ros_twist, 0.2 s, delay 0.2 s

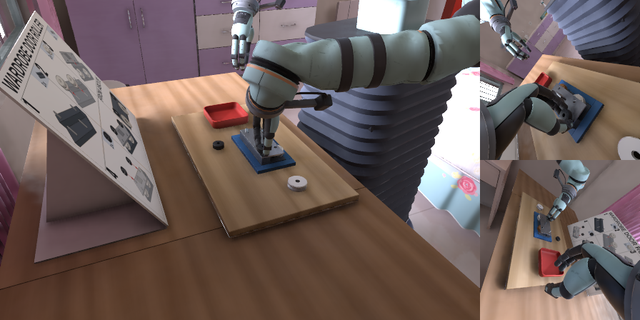R 375 -113 129, 0 -1 -100, 79 61 0, 33, tips 12 16 104, 20 62 105, 6 62 105. L 496 138 59, 0 1 -100, 41 91 1, 18, tips 13 -23 105, 20 -53 105, 5 -54 105. Base. Camera 838 569 392, -46 -69 -55, -83 56 0

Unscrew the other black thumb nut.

right_twist: {linear: {x: 0.000, y: 0.000, z: 0.000}, angular: {x: 0.00, y: 0.00, z: 0.00}}
right_gripper: {position: 0.033}
right_thumb: {thumb_x: 0.000, thumb_y: 0.000, thumb_z: 0.000}
right_index: {index_x: 0.000, index_y: 0.000, index_z: 0.000}
right_middle: {middle_x: 0.000, middle_y: 0.000, middle_z: 0.000}
left_twist: {linear: {x: -0.001, y: 0.006, z: -0.001}, angular: {x: 0.02, y: 0.02, z: 1.55}}
left_gripper: {position: 0.001}
left_thumb: {thumb_x: -0.004, thumb_y: 0.029, thumb_z: 0.012}
left_index: {index_x: 0.000, index_y: -0.010, index_z: 0.005}
left_middle: {middle_x: 0.001, middle_y: -0.011, middle_z: 0.004}
cmd_vel: {linear: {x: 0.000, y: 0.000}, angular: {z: 0.00}}
